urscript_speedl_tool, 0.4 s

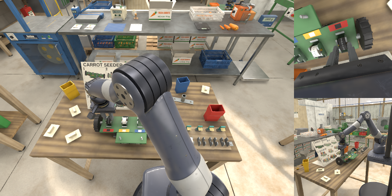R -206 607 380, 0 100 -1, -100 0 2, 26. Base. Camera 715, 0 76 65, 100 0 0

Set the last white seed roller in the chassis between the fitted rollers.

speedl(in_tool([0.027, -0.136, -0.062, 0.00, 0.00, 0.00]), a=5)
rq_move(196)
set_base([0.000, 0.000, 0.000])
